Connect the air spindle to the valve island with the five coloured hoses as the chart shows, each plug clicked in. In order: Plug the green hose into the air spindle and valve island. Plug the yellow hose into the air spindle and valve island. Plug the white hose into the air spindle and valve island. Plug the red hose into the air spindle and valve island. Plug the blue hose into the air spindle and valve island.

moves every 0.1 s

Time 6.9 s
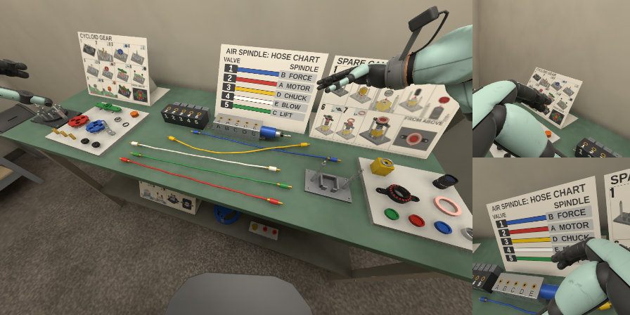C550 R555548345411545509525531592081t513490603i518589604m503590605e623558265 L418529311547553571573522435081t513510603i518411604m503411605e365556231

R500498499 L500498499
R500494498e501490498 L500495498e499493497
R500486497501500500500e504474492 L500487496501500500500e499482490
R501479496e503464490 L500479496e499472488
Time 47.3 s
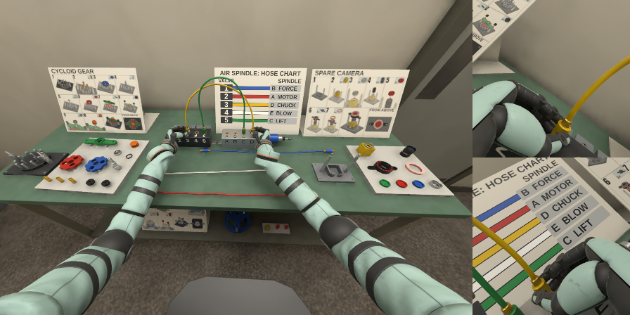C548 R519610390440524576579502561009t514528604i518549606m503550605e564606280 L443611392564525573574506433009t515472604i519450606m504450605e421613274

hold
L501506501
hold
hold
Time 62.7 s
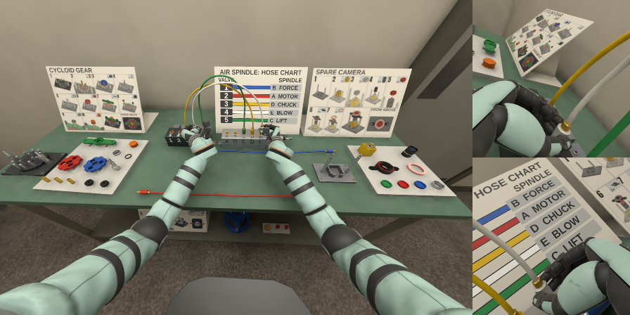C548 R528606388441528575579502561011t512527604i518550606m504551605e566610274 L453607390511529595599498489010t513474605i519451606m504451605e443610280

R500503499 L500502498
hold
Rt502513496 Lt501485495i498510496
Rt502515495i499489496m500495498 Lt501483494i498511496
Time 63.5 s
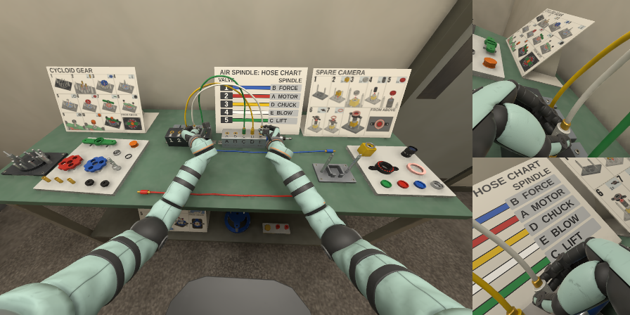C548 R528607388441528575579502561010t513528604i518550606m504551605e566610275 L453607390511529595599498489010t513474604i517451606m504451605e443610280

R500501499t503524490i499482492m500491496 L501501500t502474489i500518492m500510496
R500503500t504528486i498479490m500489495 L501503500t503470486i499521490m500511495
R500505500t504530486m500489495 L501505500t503470485m501512494
R500506501500500500500t503531485i494481491 L502507501499500499500
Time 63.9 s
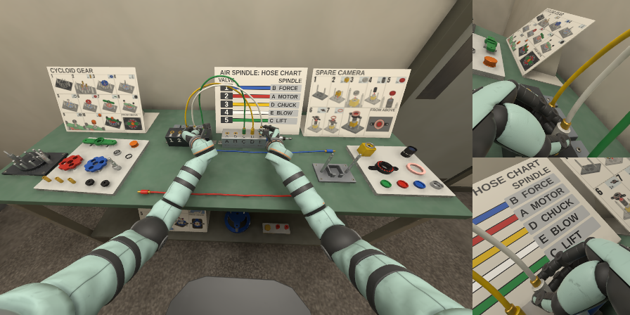C548 R528608388441528576579502561010t513528604i521549605m503550605e565610275 L453609391511529595599498489009t514473604i519451606m504451606e443610281

R500506501t503530485 L501506502i498522489
hold
Rt503529486i499478489
R499503501
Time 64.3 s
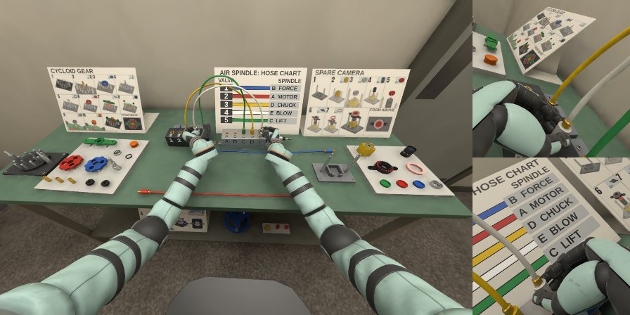C548 R528609389441527576579501561009t513528604i517550606m503550605e565610275 L453609391511529595599497489009t514473604i519451606m505451605e443610281

hold
hold
R498505501e502499501 L501506501
R497508501 L502508502
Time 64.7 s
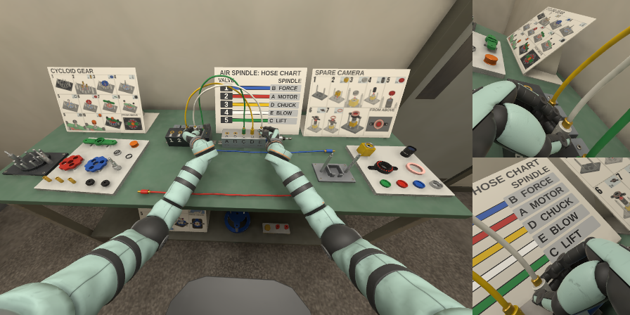C548 R528609389441527576579501561009t514528604i517550606m503550605e565610276 L453610391511529595599497489009t514473604i519451606m505451606e443610281

R497510501 L502510502
R497511501t501529486 L501511502499500500500
Rt503529485i499477489 L501510503
L501507503
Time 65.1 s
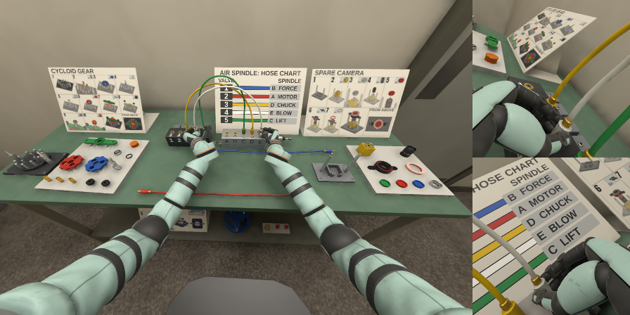C547 R528611389441527576579501561009t515529604i518550606m503550605e565610276 L454611392511529595599498489009t515472604i520451606m505450606e443610282

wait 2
R498503501 L501504502
R499501500 L500501501
R499499500 L500499500
R500497499 L500498499
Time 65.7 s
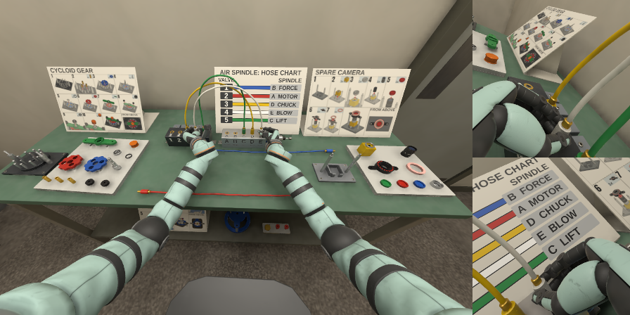C548 R528610388441528576579502561009t514529604i518550606m503550605e565610275 L454610391511529595599497489009t514472604i519451606m505450606e444610281

L500498499
hold
Lt504471486i497521490
hold
Rt502520492i499484494m501493497 Lt503477491i498516493m499509496
Rt501507498i500494498m500497499 Lt501492498i500506498m500503499
Rt500499500i500501500m500501500 Lt500501500i500499500m501500500
